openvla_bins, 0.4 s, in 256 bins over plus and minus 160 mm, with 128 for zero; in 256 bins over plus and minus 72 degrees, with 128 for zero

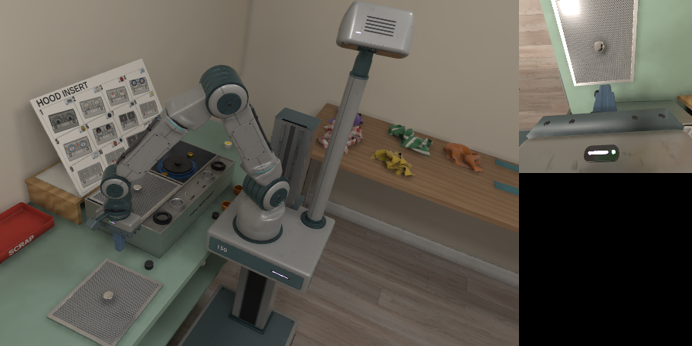R -392 204 1099, -16 82 55, -92 -33 22, 0. Base. Camera 1834, 16 -82 -56

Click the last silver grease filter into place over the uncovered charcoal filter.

125 134 112 128 128 128 1 128 128 128
